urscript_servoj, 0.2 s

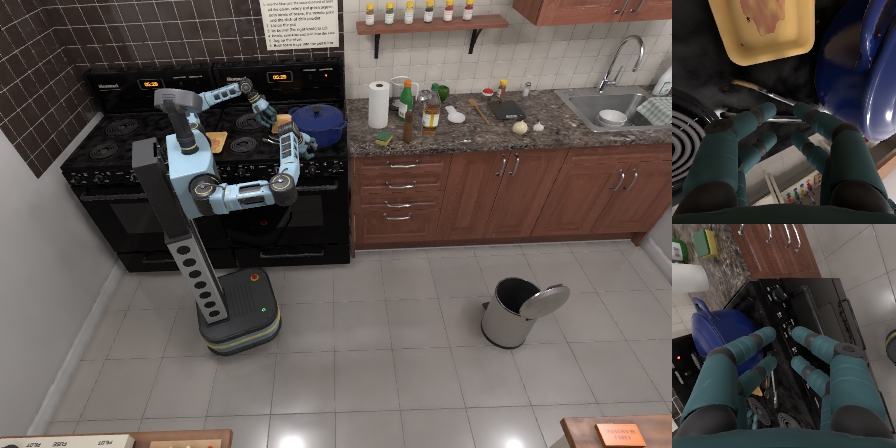R joints 92 22 -79 96 -109 70 36, 545 58 1073, 47 40 -79, -60 -51 -62, 16, tips 18 -16 131, 19 16 131, -19 16 131, -19 -16 131. L joints 93 97 -81 104 -77 76 -23, 455 453 1037, 39 -23 -89, 78 -44 45, 16, tips 19 16 131, 19 -16 131, -19 -16 131, -19 16 131. Torso joints 682. Base. Camera 173 -1376 2035, 23 68 -70, 93 -36 -4
servoj([1.6037, 0.3813, -1.3746, 1.6813, -1.8989, 1.2231, 0.6278]) # right
rq_move(219) # right
set_thumb([0.018, -0.016, 0.131]) # right
set_index([0.019, 0.016, 0.131]) # right
set_middle([-0.019, 0.016, 0.131]) # right
set_ring([-0.019, -0.016, 0.131]) # right
servoj([1.6231, 1.6854, -1.4202, 1.8086, -1.3455, 1.3322, -0.3931]) # left
rq_move(219) # left
set_thumb([0.019, 0.016, 0.131]) # left
set_index([0.019, -0.016, 0.131]) # left
set_middle([-0.019, -0.016, 0.131]) # left
set_ring([-0.019, 0.016, 0.131]) # left
set_torso([0.682])
set_base([0.000, 0.000, 0.0000])

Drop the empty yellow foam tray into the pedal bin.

servoj([1.6076, 0.3795, -1.3718, 1.6773, -1.8943, 1.2270, 0.6251]) # right
set_middle([-0.019, 0.016, 0.132]) # right
set_ring([-0.019, -0.016, 0.132]) # right
servoj([1.5944, 1.7630, -1.4901, 1.6754, -1.3025, 1.2071, -0.5359]) # left
set_ring([-0.019, 0.015, 0.131]) # left
set_torso([0.679])
set_base([0.000, 0.000, 0.0002])
